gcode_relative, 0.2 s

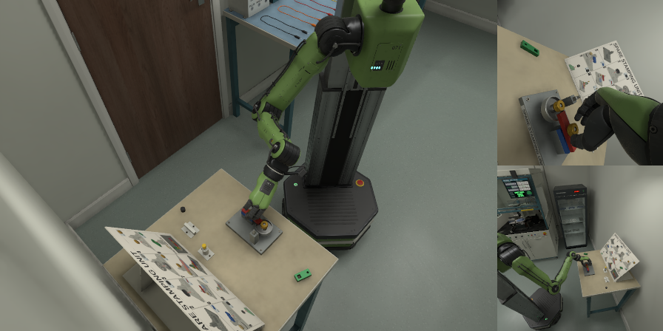R 491 -431 86, -5 -43 -90, 94 -32 10, 25, tips 15 27 125, 24 67 125, 6 67 125, -10 40 66. Camera 1076 -431 1075, -61 -1 -79, 1 100 -2

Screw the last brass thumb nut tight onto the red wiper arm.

G91 G1 X0.0 Y0.2 Z-2.1 A0.6 B-1.0 C-0.8 S25.9
